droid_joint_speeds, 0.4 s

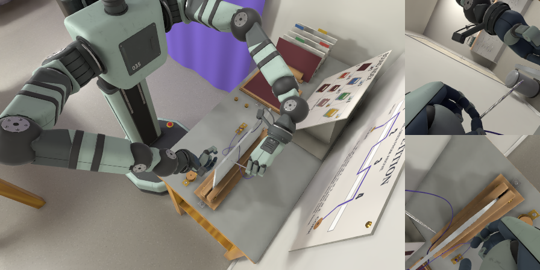R joints 120 44 43 110 13 -17 74, 509 -69 973, 14 98 -15, 17 -17 -97, 10, tips 14 23 90, 15 56 91, 5 36 62, -9 34 56. L joints 103 6 47 46 -18 -49 -78, 634 -67 1015, 17 -38 -91, 7 93 -37, 0, tips 14 -32 90, 16 -42 92, 6 -38 53, -9 -36 47. Torso joints 720. Base. Camera 678 -334 1620, -33 38 -86, 75 66 0

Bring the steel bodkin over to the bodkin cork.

[-0.03, -0.02, 0.01, -0.04, 0.00, -0.02, 0.07, 0.87, 0.000, 0.000, 0.000, 0.000, 0.000, 0.000, 0.000, 0.000, 0.000, 0.000, 0.000, 0.000, -0.03, -0.04, -0.07, -0.03, -0.06, 0.01, -0.12, 0.99, 0.000, 0.000, 0.000, 0.000, 0.000, 0.000, 0.000, 0.000, 0.000, 0.000, 0.000, 0.000, 0.000, 0.000, 0.000, 0.000]
